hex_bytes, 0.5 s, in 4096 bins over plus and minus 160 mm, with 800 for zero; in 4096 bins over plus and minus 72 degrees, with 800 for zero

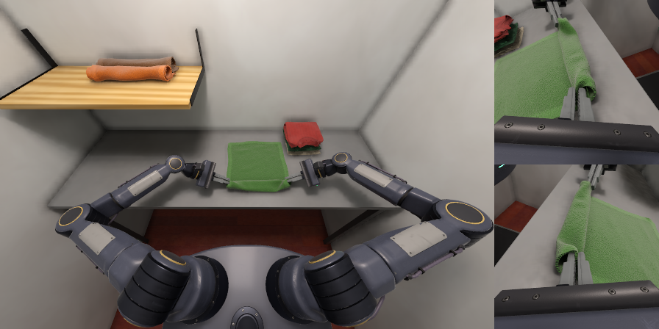R 184 624 400, -85 53 0, -23 -37 90, 3. L -92 624 393, 85 53 0, -23 37 -90, 4. Base. Head 0 52. Camera 1464, 0 79 61, 100 0 0

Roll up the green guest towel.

86A81B7AB7DC878AADFFE8407D876F81287C547FFF800800800800800
